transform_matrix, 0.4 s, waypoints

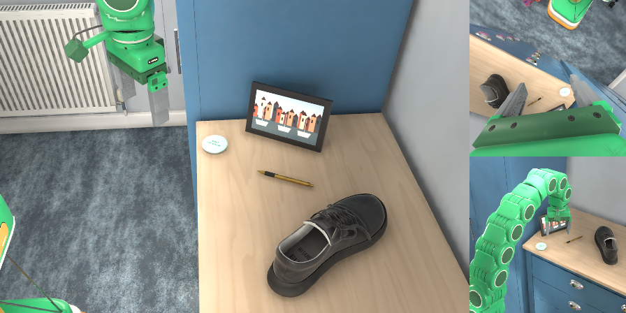R 592 1 1243, -1 0 -100, -64 77 1, 86. Camera 703 -617 1705, 5 72 -69, 100 -7 0
matrix: -0.771 -0.637 -0.013 0.592 -0.637 0.771 0.000 0.001 0.010 0.009 -1.000 1.243; gripper: 0.086

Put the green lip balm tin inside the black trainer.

matrix: -0.296 -0.955 -0.006 0.647 -0.955 0.296 0.005 0.070 -0.003 0.007 -1.000 1.191
